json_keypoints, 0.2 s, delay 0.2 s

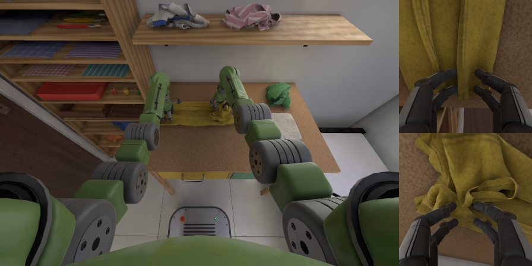R 740 -121 841, 16 8 -98, -43 90 0, 31, tips 18 -24 147, 18 23 147, -18 23 146, -18 -23 146. L 669 188 827, 0 0 -100, -100 0 0, 31, tips 19 24 147, 18 -23 147, -18 -23 147, -18 23 147. Base. Head 0 57. Camera 106 1 1516, 54 0 -84, 0 -100 0
{"right": {"points": [720.6, -130.8, 958.8, 751.0, -144.3, 840.7, 729.2, -98.4, 840.8], "thumb": [18.0, -23.8, 146.9], "index": [18.4, 22.9, 146.6], "middle": [-18.4, 22.9, 146.4], "ring": [-18.4, -22.9, 146.5]}, "left": {"points": [668.7, 187.5, 947.1, 643.5, 187.8, 827.0, 694.7, 187.6, 827.2], "thumb": [18.5, 23.9, 146.8], "index": [18.4, -23.3, 146.7], "middle": [-18.4, -23.4, 146.6], "ring": [-18.4, 23.4, 146.7]}, "base": [0.0, 0.0, 0.000], "head": [-0.001, 1.000]}

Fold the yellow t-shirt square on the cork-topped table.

{"right": {"points": [720.3, -132.7, 960.0, 763.1, -145.5, 844.9, 739.8, -92.7, 844.8], "thumb": [18.0, -26.8, 146.9], "index": [18.4, 27.0, 146.7], "middle": [-18.4, 26.3, 146.5], "ring": [-18.4, -27.3, 146.5]}, "left": {"points": [689.7, 186.9, 949.4, 668.4, 187.2, 828.0, 724.2, 187.1, 831.1], "thumb": [18.5, 24.9, 146.8], "index": [18.4, -26.6, 146.7], "middle": [-18.4, -26.7, 146.7], "ring": [-18.4, 26.7, 146.8]}}
